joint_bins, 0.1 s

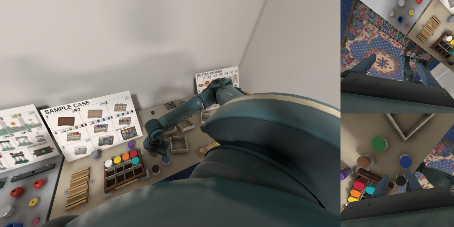R joints 65 56 -99 124 -119 75 -40, 319 -206 867, 0 0 -100, -92 -40 0, 48. L joints -26 115 32 117 111 -83 38, 373 338 1128, 0 0 -100, 0 -100 0, 110. Torso joints 471. Base. Head -45 43. Camera 88 -59 1405, 52 -52 -68, -71 -71 0

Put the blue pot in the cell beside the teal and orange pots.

125 133 126 129 125 125 126 112 128 128 128 128 128 128 128 255 128 128 128 128 128 128
